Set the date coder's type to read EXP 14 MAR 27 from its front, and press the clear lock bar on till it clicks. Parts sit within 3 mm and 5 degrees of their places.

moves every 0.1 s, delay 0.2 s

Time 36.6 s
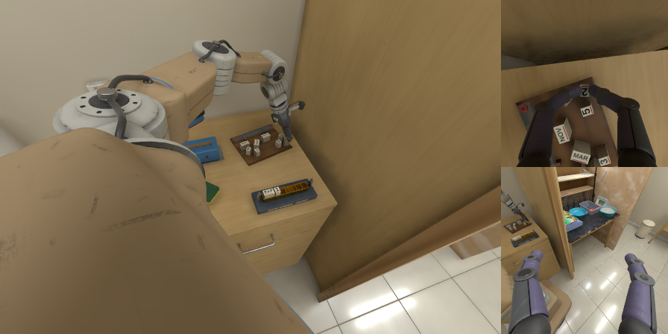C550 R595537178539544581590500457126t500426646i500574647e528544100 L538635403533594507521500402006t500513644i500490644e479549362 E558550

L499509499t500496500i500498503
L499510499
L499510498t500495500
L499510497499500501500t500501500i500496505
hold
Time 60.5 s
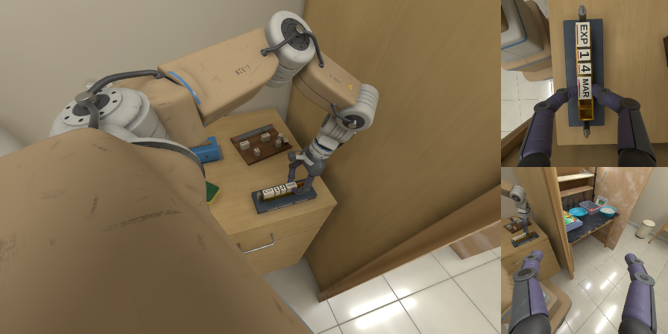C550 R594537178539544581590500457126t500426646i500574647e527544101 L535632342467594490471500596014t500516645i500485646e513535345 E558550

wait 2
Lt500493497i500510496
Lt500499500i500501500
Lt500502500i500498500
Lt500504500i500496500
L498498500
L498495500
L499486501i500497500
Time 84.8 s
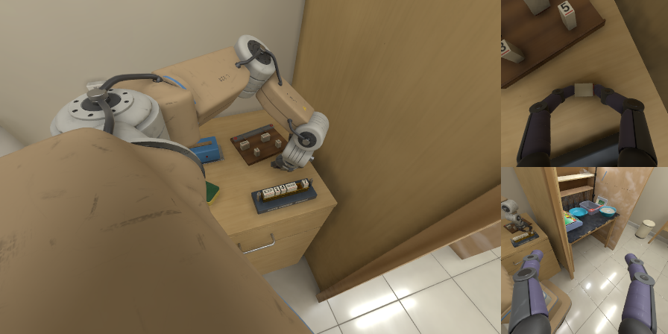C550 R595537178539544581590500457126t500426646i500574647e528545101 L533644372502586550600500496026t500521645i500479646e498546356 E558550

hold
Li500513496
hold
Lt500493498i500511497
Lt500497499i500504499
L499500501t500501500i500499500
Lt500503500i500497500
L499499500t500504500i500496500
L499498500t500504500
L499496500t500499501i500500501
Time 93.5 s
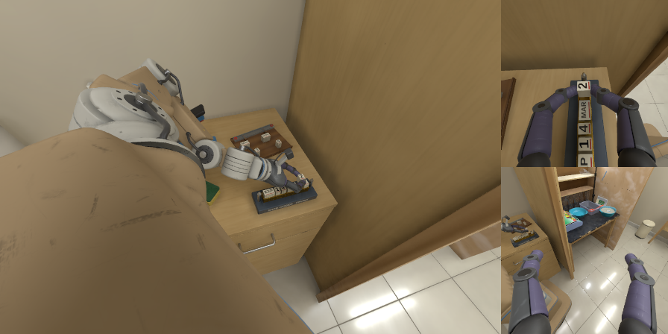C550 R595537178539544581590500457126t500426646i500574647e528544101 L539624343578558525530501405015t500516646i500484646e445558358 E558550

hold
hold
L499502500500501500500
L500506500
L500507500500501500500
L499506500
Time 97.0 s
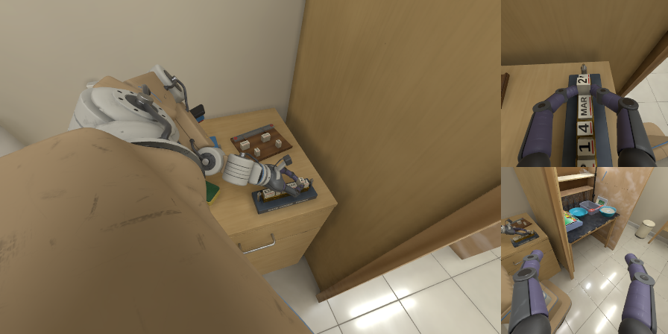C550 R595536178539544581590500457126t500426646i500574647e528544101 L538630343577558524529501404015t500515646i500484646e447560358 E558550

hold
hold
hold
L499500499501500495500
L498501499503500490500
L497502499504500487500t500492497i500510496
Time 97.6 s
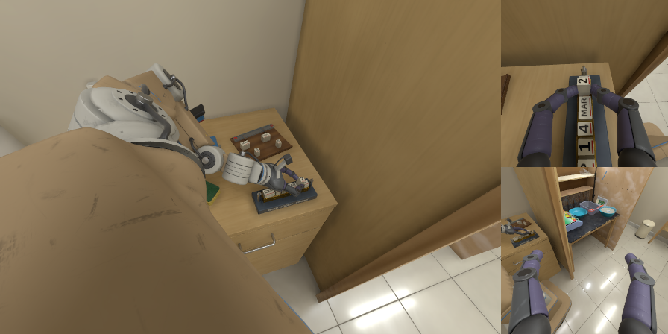C550 R595536178539544581590500457126t500426646i500574647e528544101 L538629343578558524529501404016t500516646i500484646e446560358 E558550

L496502499504499487500
L497502499504499489500t500491496i500512495
L498501500503500491500t500492497i500510496
L499500500t500494498i500509497
L499500499501500498500
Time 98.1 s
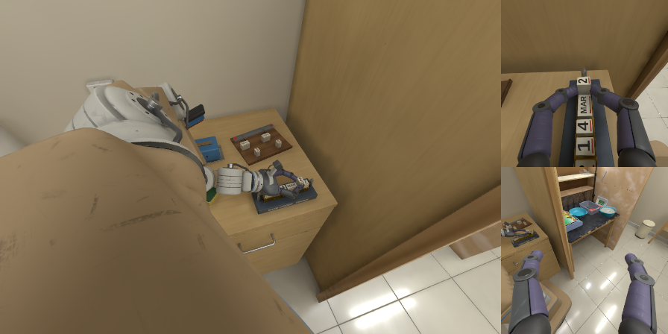C550 R595536178539544581590500457126t500426646i500574647e528544101 L538630342587540527530501405015t500516646i500484646e447569355 E558550

hold
hold
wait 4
L499499501
hold
hold
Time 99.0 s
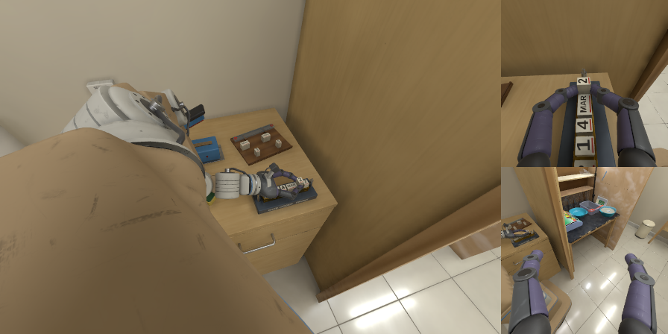C550 R595536178539544581590500457126t500426646i500574647e528544101 L538630342589536528530501404016t500516646i500484646e447571354 E558550

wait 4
L500499499
L500500499
L500502499
L500503499
L500504499
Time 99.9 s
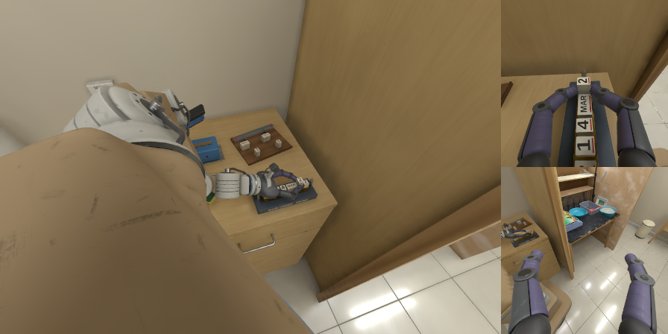C550 R595536178539544581590500457126t500426646i500574647e528544101 L538630343589536528530501404016t500516646i500484646e447571354 E558550

L500504500
L499504500
L499505500
L499507500t500492497i500511496
L499507500t500490496i500514495
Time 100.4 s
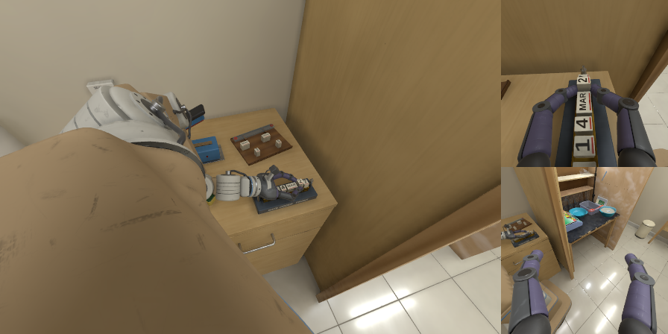C550 R595537178539544581590500457126t500426646i500574647e528544101 L538632343589535528530501404016t500516646i500484646e448573353 E558550

L498505500t500489495i500516494
L499499500500500500500t500487494i500519492
Lt500486494i500520492
hold
hold
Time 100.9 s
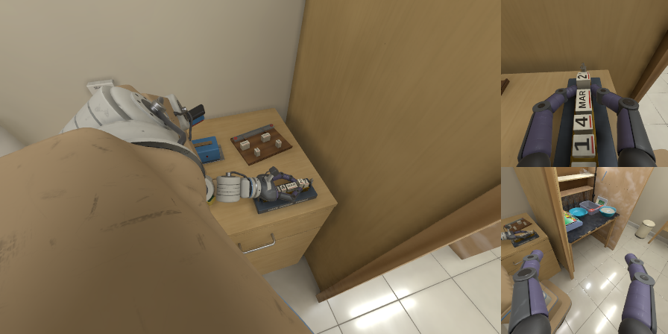C550 R595537178539544581590500457126t500426646i500574647e528544101 L538633343589535528530501404015t500515645i500484646e448574353 E558550

hold
hold
L499499500499500501500t500486494i500521491
L499498500
Lt500488495i500518493
L501498501t500493497i500511496
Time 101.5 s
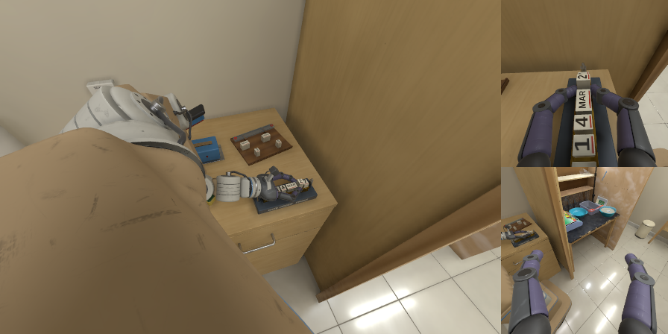C550 R595537178539544581590500457126t500426646i500574647e528544101 L538633343589536528530500404014t500515645i500484646e448574353 E558550

Lt500494498i500509497
hold
hold
hold
hold
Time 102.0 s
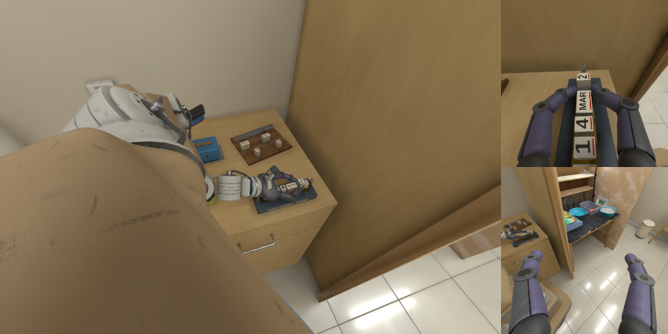C550 R595536178539544581590500457126t500426646i500574647e528544101 L538633343589536528530500404016t500516646i500484646e448573353 E558550

hold
L500499500
L500500500
hold
L499501500
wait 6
L500500500
L501500500
hold
Lt500492497i500511496
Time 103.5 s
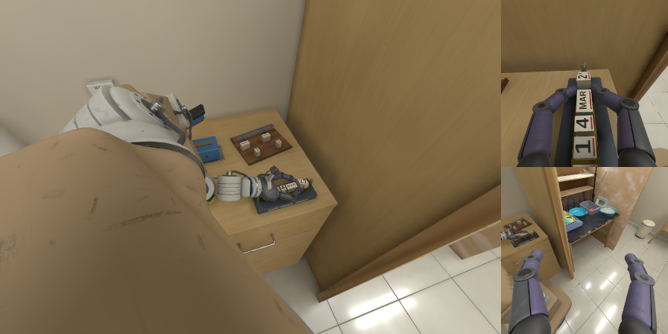C550 R595536178539544581590500457126t500426646i500574647e528544101 L538634343589536528530500404016t500516646i500484646e448574353 E558550

L500500500t500490496i500514495
Lt500489496i500516494
Lt500487495i500518493
Lt500486494i500520491
Lt500485494i500521491
hold
Lt500486494
hold
Lt500489496i500516494
Lt500496499i500506498
Lt500501500i500499500
Lt500503500i500497500
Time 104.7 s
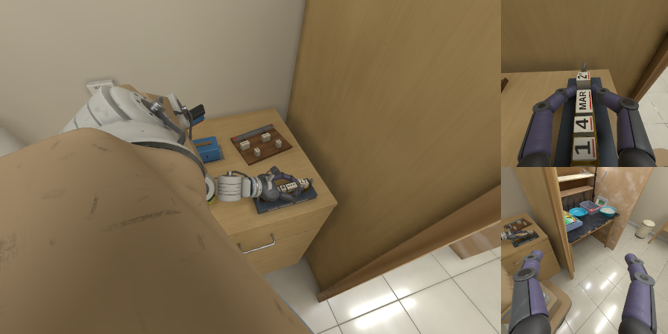C550 R595536178539544581590500457126t500426646i500574647e528544101 L538634343589536528530500404015t500515646i500484646e449574353 E558550

Lt500504500i500496500
hold
L500499500
hold
Lt500501500i500501500
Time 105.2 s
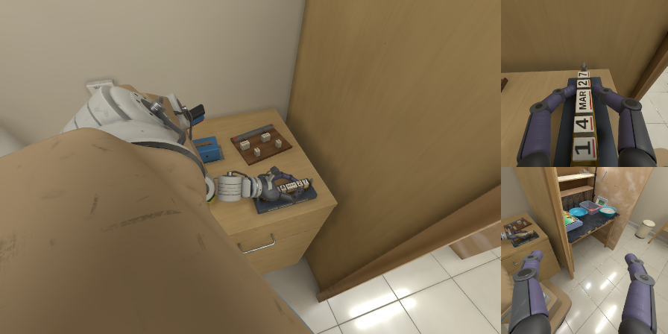C550 R595536178539544581590500457126t500426646i500574647e528544101 L538634343589536528530500404024t500520646i500479646e449574353 E558550

Lt500502500i500500501
L500498500
Li500499500
hold
L499499500
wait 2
L499488500t500505500i500495500
L499478500502501501500
L498472504512507504500
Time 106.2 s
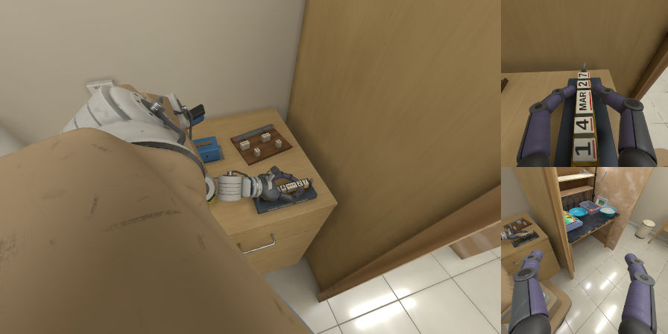C550 R595536178539544581590500457126t500426646i500574647e528544101 L539634343589536528530500404027t500522646i500479646e449574353 E558550

L496473508523515508500
L493478514533521511500
L490485519537524514500
L488490525539525516500
L486493528540526517500
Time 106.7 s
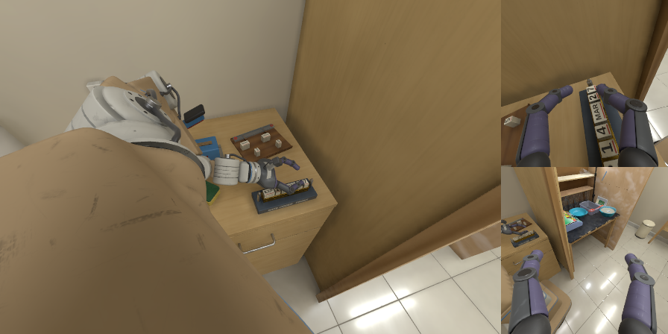C550 R595536178539544581590500457126t500426646i500574647e528544101 L537622346590538522510532406036t500527646i500474646e441560357 E558550

L485496530539525517500
L484498532538524518500
L484499534537524520500
L483500536536524521500
L482501537534524523500
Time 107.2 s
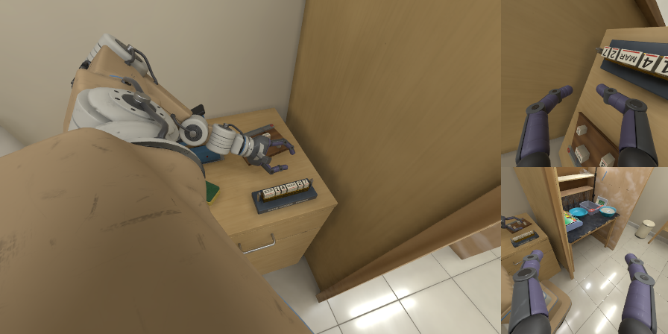C550 R595536178539544581590500457126t500426646i500574647e529544101 L530619361584552515458580456037t500527646i500474646e431544355 E558550

L481501539533524525500
L481500540530525526500
L481501541527524527500
L479502545523524528500
L478502548520525529500
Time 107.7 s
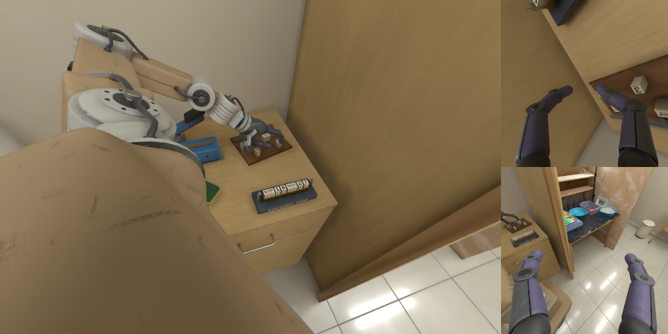C550 R595536178539544581590500457126t500426646i500574647e529544101 L520621381565574520424558530037t500527646i500474646e429539354 E558550

L477503550514525528500
L477505550508524526500e543508517
L481508543501522521500e550506514
L485510535498519516500e556503513
L490513522497513510500
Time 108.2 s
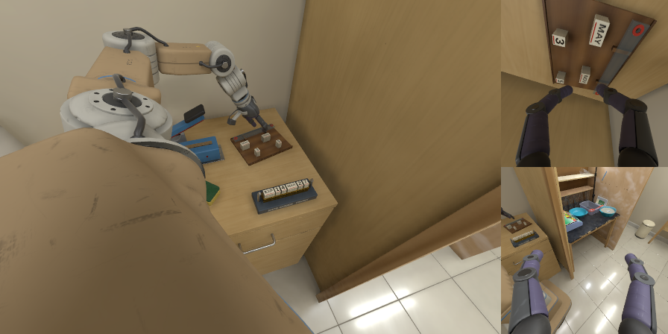C550 R595536178539544581590500457126t500426646i500574647e528544100 L506623410532592521438504578037t500527646i500474646e447544362 E558550

L494513513499507505500
L497512506500503503500
L498509502
L499506500
L500503499
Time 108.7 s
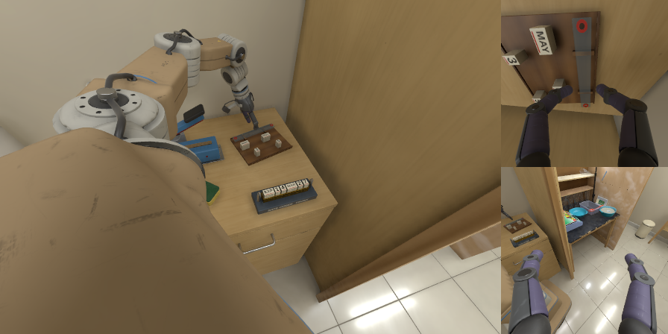C550 R595536178539544581590500457126t500426646i500574647e528544100 L502630418523596512452501588037t500527646i500474646e462545363 E558550

L500501499
hold
hold
hold
hold
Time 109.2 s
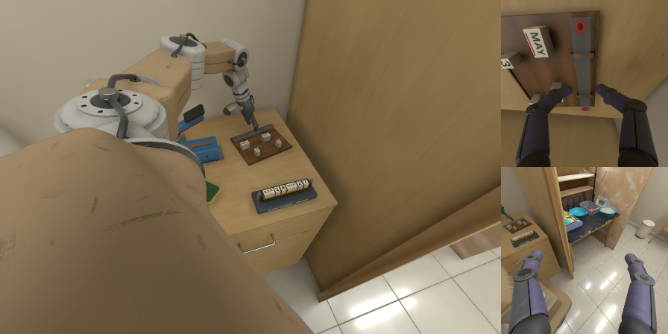C550 R595536178539544581590500457126t500426646i500574647e528544100 L502632418523597513452500588037t500527646i500474646e463546363 E558550

hold
hold
L500497498
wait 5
L499498499
hold
hold
hold
L501506499
L502513499
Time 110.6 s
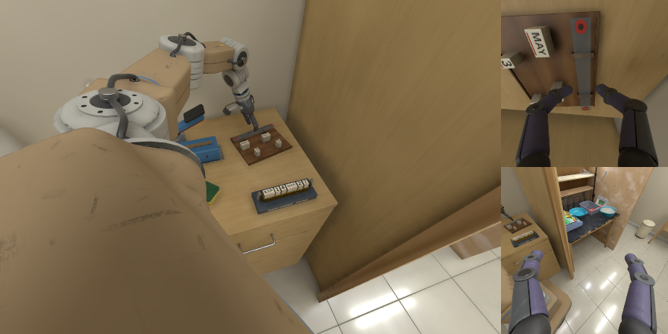C550 R595536178539544581590500457126t500426646i500574647e528544100 L502632418523597513452500588037t500527646i500474646e463546363 E558550

L501515499500501500500
L500512499
L499509500
L500507499t500495500i500505500
L500504499
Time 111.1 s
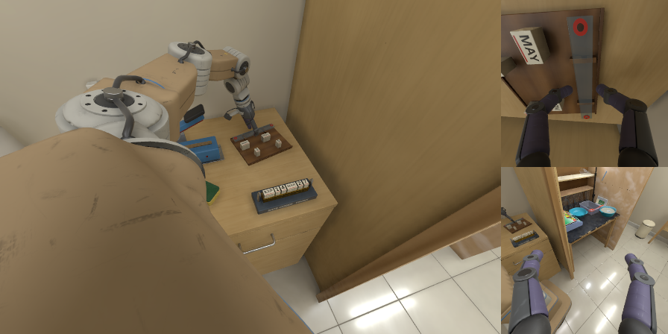C550 R595536178539544581590500457126t500426646i500574647e528544100 L502639418523597512453500588037t500527646i500474646e467550363 E558550

L499501499t500495500
Lt500495500i500505500
Lt500495500i500505500
Lt500495500
L500499499t500496498i500507498
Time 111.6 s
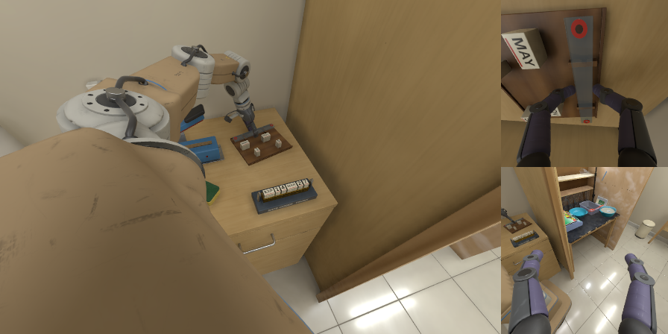C550 R595536178539544581590500457126t500426646i500574647e528544100 L502640418523597512453500588024t500520646i500479647e467551363 E558550

Lt500488495i500519493
Lt500481491i500529486
L499497499t500480491i500530485
L499488499t500479491i500531485
L500477498
L503468489
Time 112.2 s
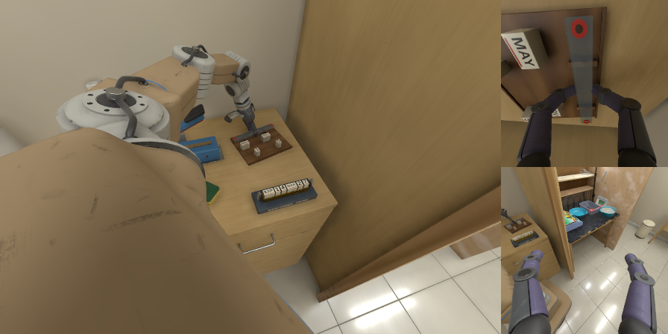C550 R595536178539544581590500457126t500426646i500574647e528544100 L502640418523597512453500588020t500518645i500482646e466550363 E558550

L506463477500501500500
L510469464500503500500
L513479455500504500500
L514486450499504500500
L514490450499504499500
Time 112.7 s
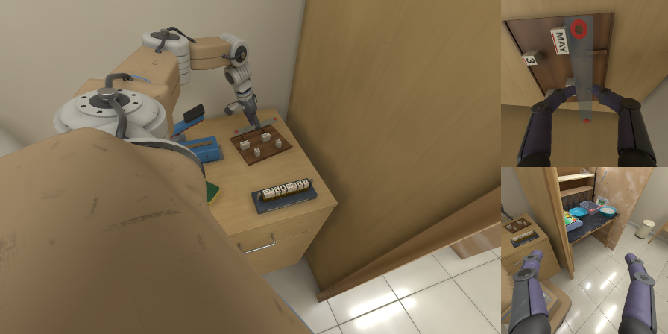C550 R595536178539544581590500457126t500426646i500574647e528544100 L505626410523597513454499589020t500518646i500481646e454544363 E558550

L515492448499504499500
L516493447499504500500
L516494447499504500500
L515494448499504500500e507498502
L515493448499504500500e512497503
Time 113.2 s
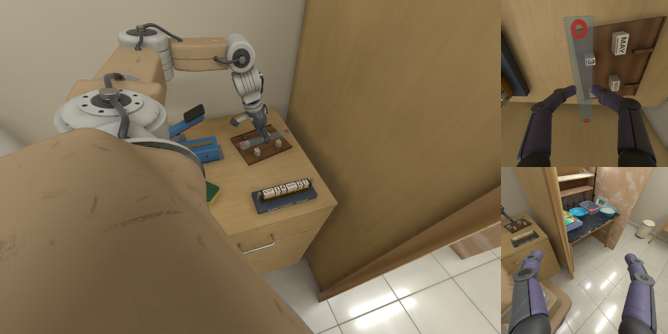C550 R595536178539544581590500457126t500426646i500574647e529544100 L513621384524596512460499592020t500518646i500481646e447542361 E558550

L515493449499504500500
L515494448499504500500
L515495450499504500500e530498504
L514498454499504500500e532492504
L511502461499504500500e531490502
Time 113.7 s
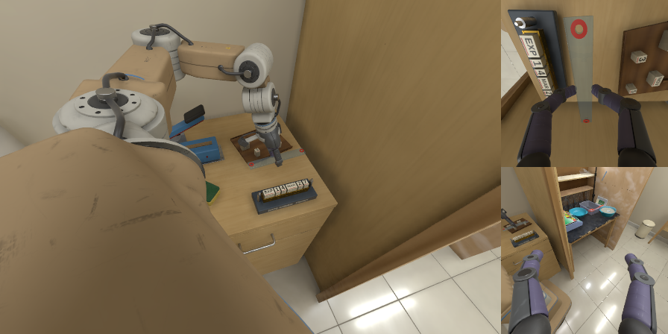C550 R595537178539544581590500457126t500426646i500574647e528544101 L521618357525596510466499594020t500518646i500481646e454542363 E558550

L507507472e525495500
L504511484e516499500
L501511492e507504500
L499508498
L498505500
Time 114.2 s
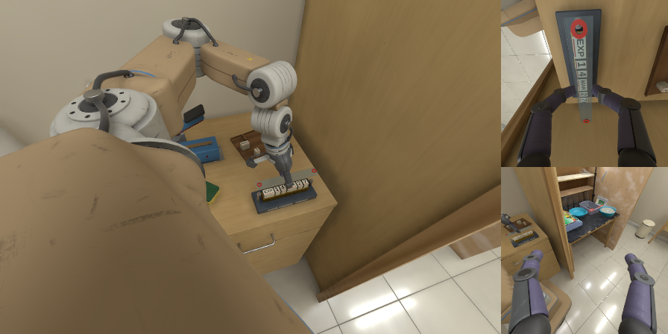C550 R595537178539544581590500457126t500426646i500574647e528544101 L527622340525596508471499596020t500518646i500481646e469540364 E558550

L499503501
hold
hold
hold
hold
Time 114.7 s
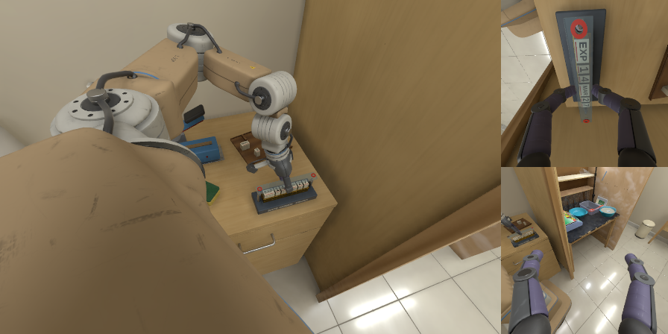C550 R595537178539544581590500457126t500426646i500574647e528545101 L527624340525597508471500596020t500518646i500481646e469541364 E558550

hold
L499499499
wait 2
L498499499500501500500
L498501499
L498503500
L499503500
L499504500
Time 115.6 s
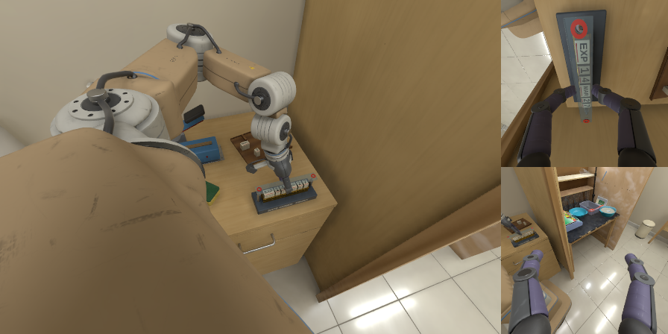C550 R595537178539544581590500457126t500426646i500574647e528545101 L526625339525597507472500596020t500518646i500481646e468542364 E558550

L499504500
L499504500
L499503499
L499503499
hold
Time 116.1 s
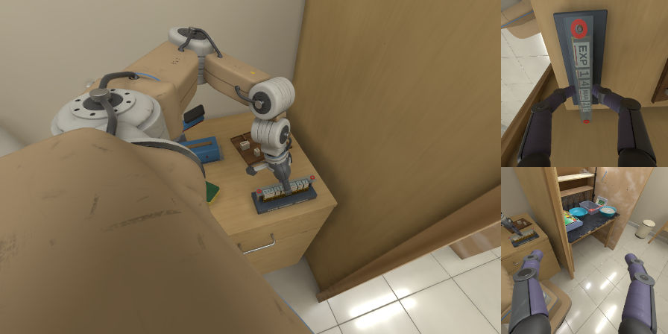C550 R595537178539544581590500457126t500426646i500574647e528545101 L526627339525597508472500596020t500518646i500481646e468543364 E558550

hold
hold
hold
L499502500t500475488i500536480
L499504500t500464478i500549464
L498504499t500461475i500552460
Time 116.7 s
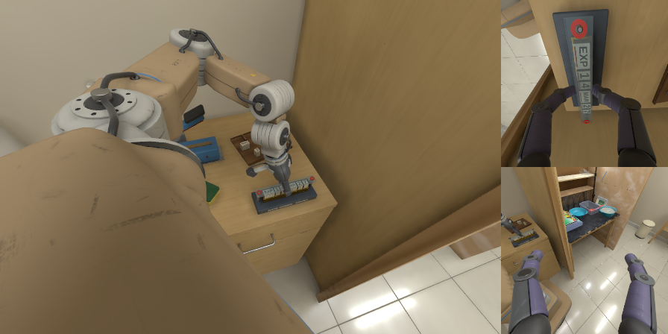C550 R595537178539544581590500457126t500426646i500574647e528545101 L526628339525597508472500596020t500518646i500482646e469544364 E558550

L498505499i500552460
L498506499
L498507499
L498508499
hold
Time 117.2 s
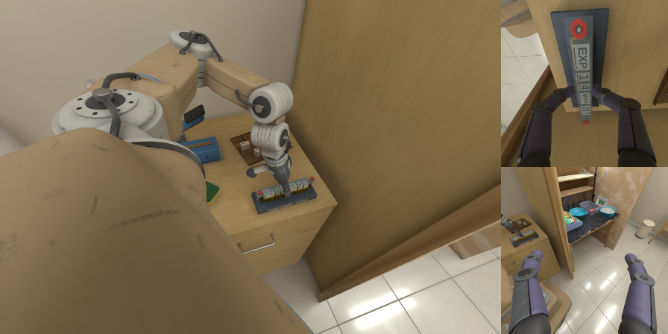C550 R595537178539544581590500457126t500426646i500574647e528545101 L527630340526596508472500596018t500517645i500482645e468545364 E558550

hold
L498508499
L498510499
hold
hold
L498509499
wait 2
L498506499
L498504499
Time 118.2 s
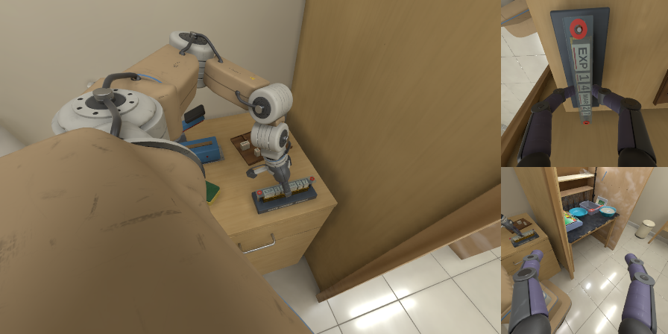C550 R595537178539544581590500457126t500426646i500574647e528545101 L527630340526596508472500596018t500517645i500482645e468545364 E558550

L498502499
L498500499
L498499499
L498498499
hold
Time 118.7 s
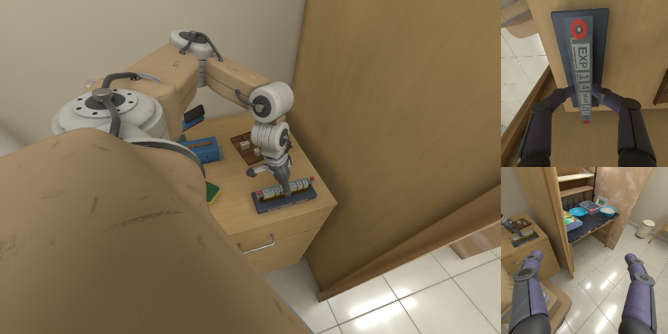C550 R595537178539544581590500457126t500426646i500574647e528544101 L526629340525596508472500596018t500517645i500482645e468545364 E558550

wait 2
L499501499
L499503499
L499504499
L499506499
L499508499
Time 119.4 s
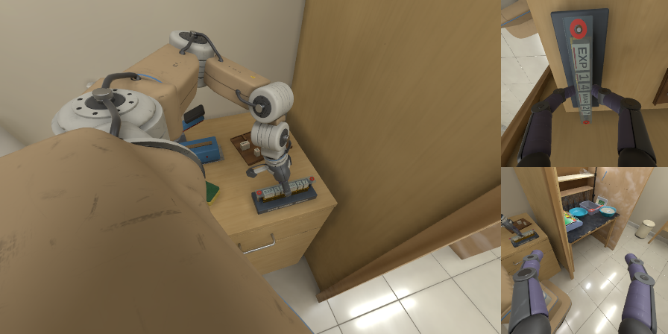C550 R595537178539544581590500457126t500426646i500574647e528545101 L527630340525596508472500596018t500517645i500482645e468545364 E558550

L498509499
L498511499
L498512499
L498512499
hold
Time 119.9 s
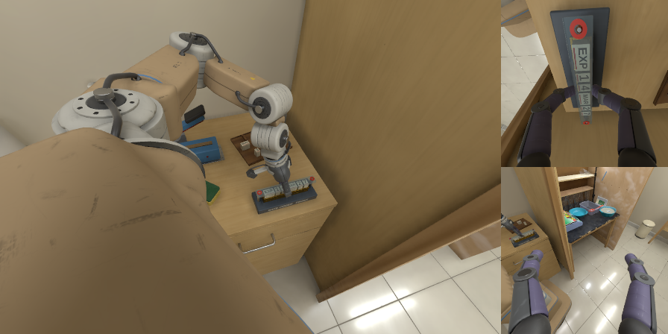C550 R595537178539544581590500457126t500426646i500574647e528545101 L527630340526596508472500596018t500517645i500482645e468545364 E558550

hold
L498507499
L498504499
L498501499
L498498499
L499497499
L499497498
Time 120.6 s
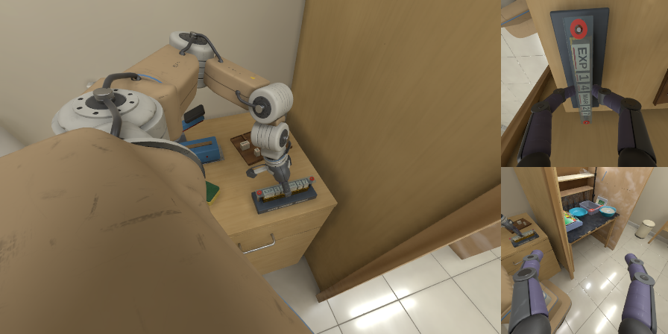C550 R595537178539544581590500457126t500426646i500574647e528545101 L526630340525596508472500596018t500517645i500482645e468545364 E558550

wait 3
Lt500479490i500531485
L499498499t500499500i500501500
Lt500502500i500498500
L499498499t500503500i500496500
L499497499t500506500i500495500
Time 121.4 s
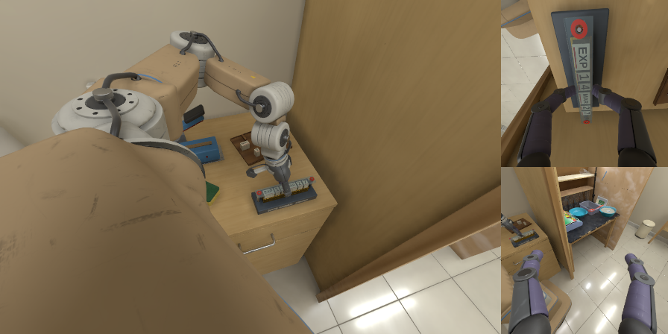C550 R595537178539544581590500457126t500426646i500574647e528545100 L526629339525597507472500596020t500518645i500481646e468545364 E558550

L499494499t500507500i500494500
L498487499
L496479498t500506500i500494500
L495467498t500507500i500493500e499475501
L494457498e498464499
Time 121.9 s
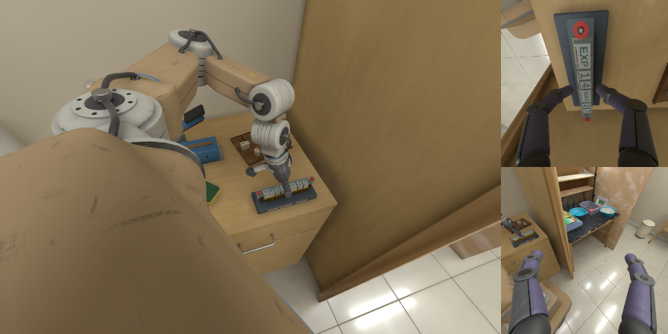C550 R595537178539544581590500457126t500426646i500574647e528545101 L526627339525596507472500596036t500527646i500474646e468544364 E558550

L493454498e494461498
L493458499e492464496
L495464500e493470495
L496473500e493478496
L497484499e497487497
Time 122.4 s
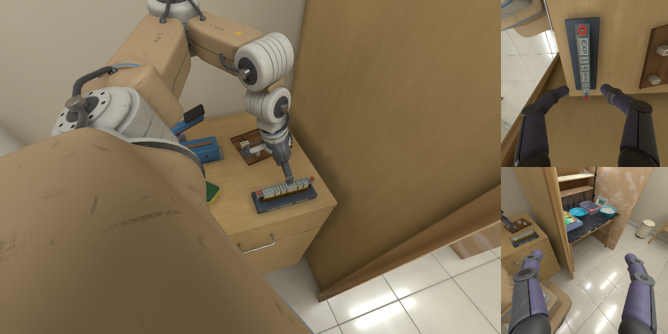C550 R595536178539544581590500457126t500426646i500574647e528544101 L523607338526596508472500596049t500534646i500468646e465527363 E558550

hold
hold
hold
hold
L499499500
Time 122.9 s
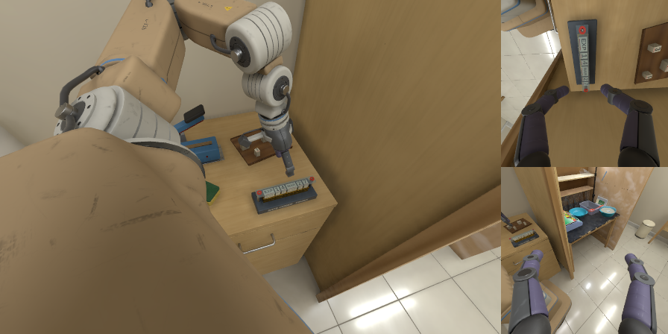C550 R595537178539544581590500457126t500426646i500574647e528544101 L523600338525597508472500596050t500534646i500468646e463521362 E558550

L499499501
hold
L499500500
hold
hold
hold
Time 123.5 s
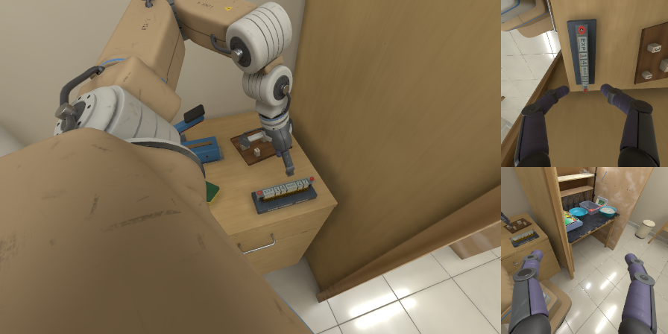C550 R595537178539544581590500457126t500426646i500574647e528544101 L523600338525597507472500596050t500534646i500468646e463521362 E558550

hold
hold
hold
hold
hold
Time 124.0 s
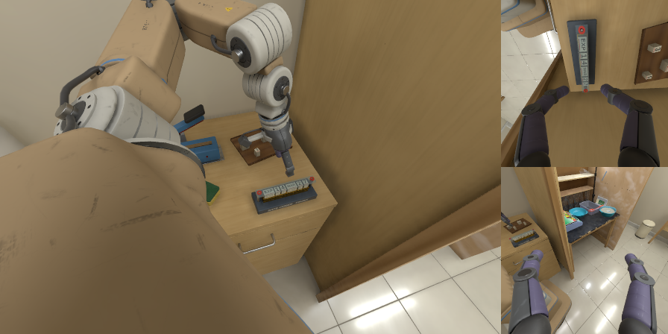C550 R595537178539544581590500457126t500426646i500574647e528544101 L523600338525597507472500596050t500534646i500468646e463521362 E558550

hold
hold
hold
hold
hold
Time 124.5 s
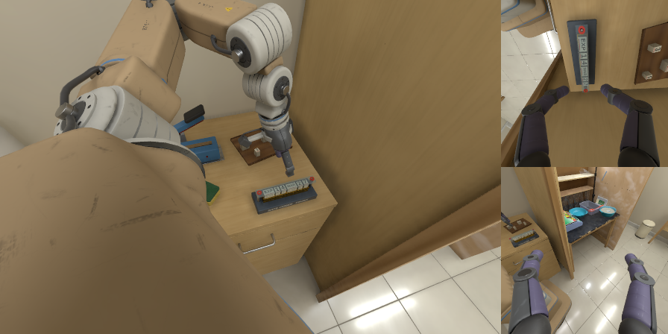C550 R595537178539544581590500457126t500426646i500574647e528544101 L523600338525597507472500596050t500534646i500468646e463521362 E558550

done
